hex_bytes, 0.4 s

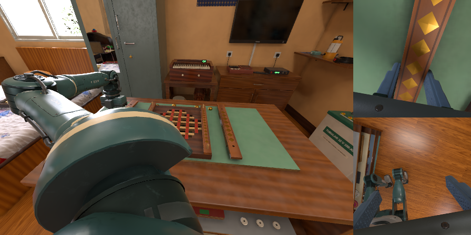R 427 88 -257, 0 100 0, 41 0 -91, 110. L -303 398 562, -2 99 -11, 98 0 -20, 40. Base. Head 66 35. Camera 1230, 0 57 82, 100 0 0

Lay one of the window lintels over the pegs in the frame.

8008008008008008000007608904CC8147FF8ABB76800800800800800
